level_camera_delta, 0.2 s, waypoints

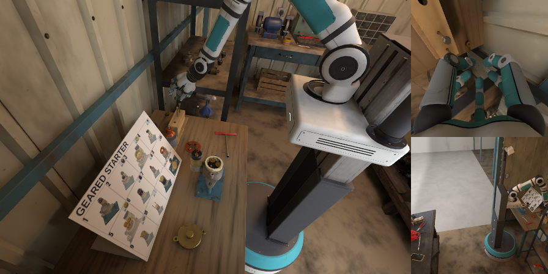R -109 541 872, -53 80 30, -15 -43 89, 36, tips 0 -26 146, 25 -8 147, 15 21 147, -15 21 147, -25 -8 147. Camera 1498, 6 70 72, 100 -8 0

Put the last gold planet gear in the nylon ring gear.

R480521511491503488501t500500500i499500500m501500500r500500500l500500500
